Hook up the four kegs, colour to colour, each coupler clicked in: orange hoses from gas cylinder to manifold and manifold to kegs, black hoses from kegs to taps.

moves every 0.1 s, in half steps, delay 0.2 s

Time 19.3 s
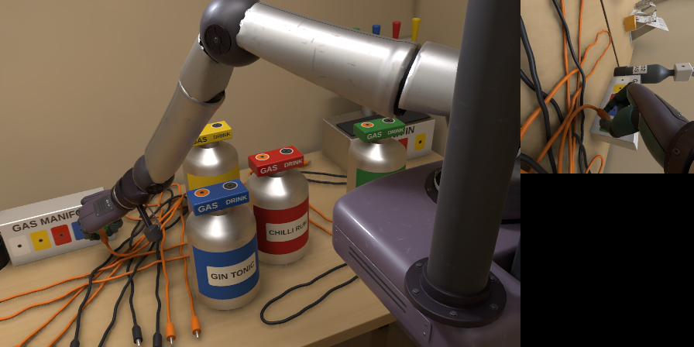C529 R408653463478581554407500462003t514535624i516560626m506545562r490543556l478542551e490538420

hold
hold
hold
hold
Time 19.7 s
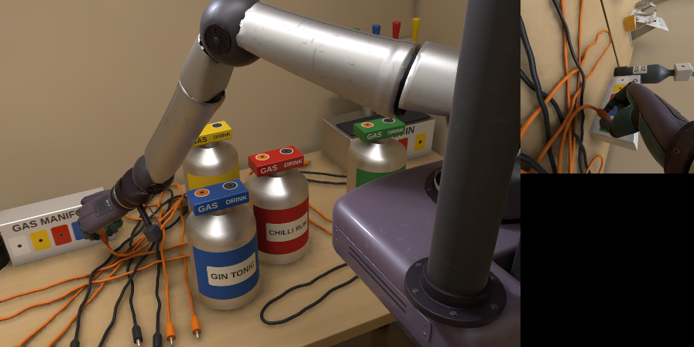C529 R408653463478581554407500462003t514534624i516560625m506545562r490543556l478542551e490538420

hold
hold
hold
hold
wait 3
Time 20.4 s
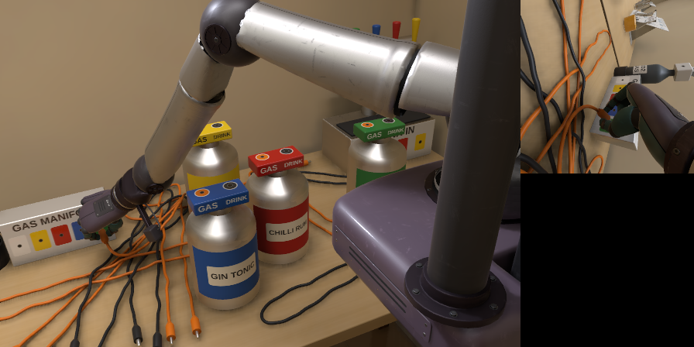C529 R408653463478581554407500462003t514534624i516560625m506545562r490543556l478542551e490538420

hold
Rt503513497
hold
hold
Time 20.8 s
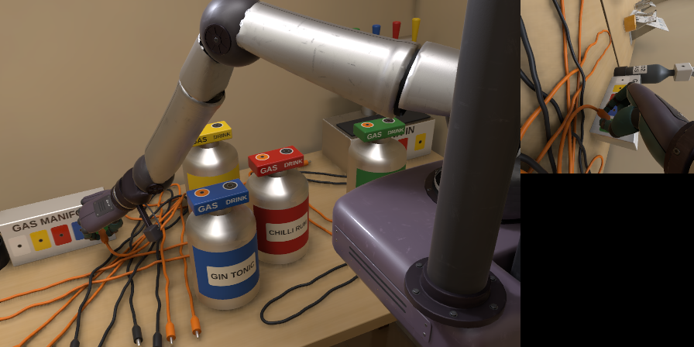C529 R408653463478581554407500462003t514534624i516560625m506545562r490543556l478542551e490538420

hold
hold
hold
hold
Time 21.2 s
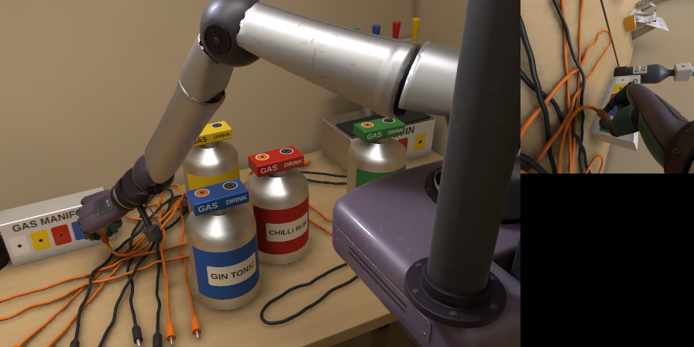C529 R408653463478581554407500462003t514534625i516560625m506545562r490543556l478542551e490538420

hold
hold
hold
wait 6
R501498502498500501500t502515495
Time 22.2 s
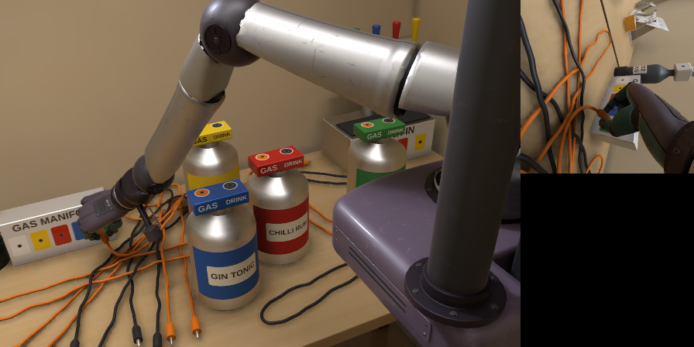C529 R408653463478581554407500462003t514534625i516559625m506545562r490543556l478542551e490538420

R502500506497500500500
R502502512496502498500
R501502514496502498500
R501502514496504498500
R500500513
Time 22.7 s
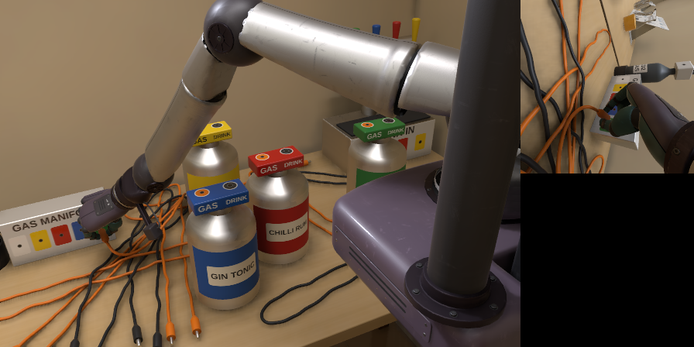C529 R408654464479582553407500462003t513534625i516560625m506545562r490543556l478542551e491539422

R500498513497502500500
R497496513
R495494512
R495494512
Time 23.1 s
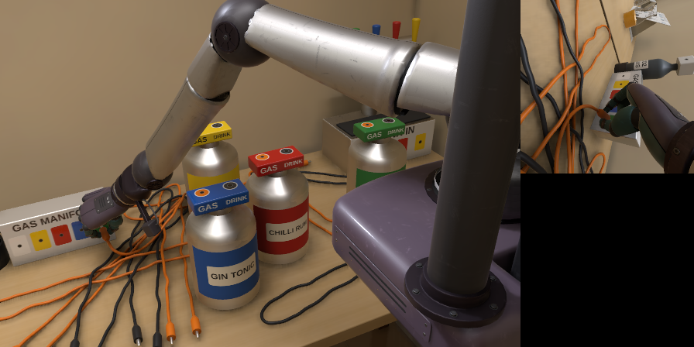C529 R408654466480583552407500464003t513534625i516560625m506545562r490543556l478542551e493541426

R493492511
R496492511
R496492511t503516494i503485494
R497494515t502520493i503482493
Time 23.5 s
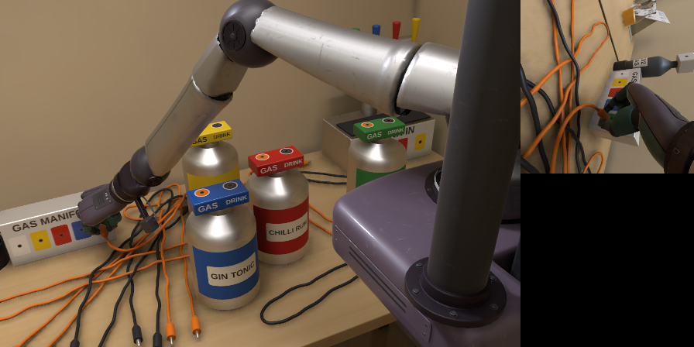C529 R407654468480583551407500464003t514534625i516560625m506545562r490543556l478542551e495542430

R496494517t503523491i504479491
R498494517t502526490i504477490
R498494520t502528488i504474488
R497494521t502531486i504471486
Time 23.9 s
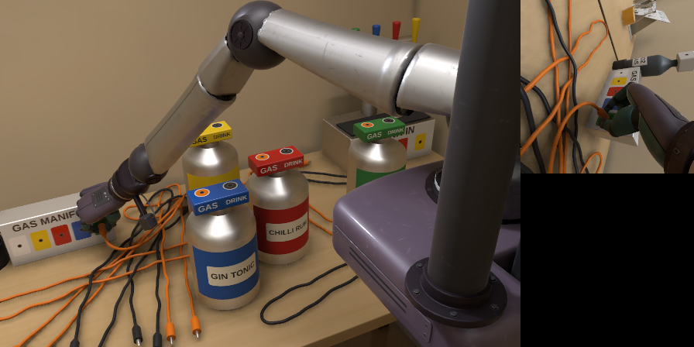C529 R406653470480584551407500464003t517534625i517559625m506545562r490543556l478542551e499545435

hold
hold
hold
hold
